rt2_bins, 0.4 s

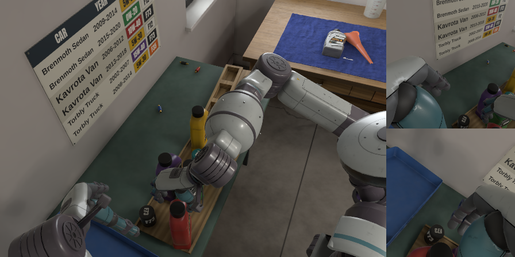R 591 313 281, -1 0 -100, 98 18 -1, 71, tips 21 12 153, 30 104 155, 6 104 155. L 618 476 467, -19 -48 -86, -97 24 8, 119, tips 21 14 152, 30 -130 154, 6 -130 154. Camera 250 640 1132, 41 -52 -75, -82 -58 -4

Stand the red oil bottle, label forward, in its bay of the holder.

0 127 128 121 129 126 128 120 128 132 128 128 125 128 128 124 128 128 128 128 128 128 128 0 128 128 128 128 128 128 128 128 128
